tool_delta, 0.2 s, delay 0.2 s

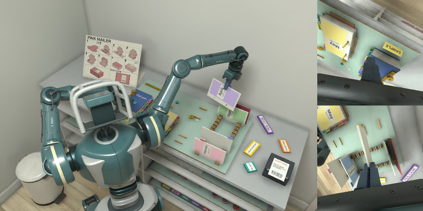R 369 934 1124, -16 99 -2, 65 12 75, 3. L -159 1087 1109, 32 91 27, -90 20 38, 0. Base. Camera 1233, 0 69 72, 100 -1 0

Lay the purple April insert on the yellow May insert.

R548455511518519524497 L500500500 B500500500
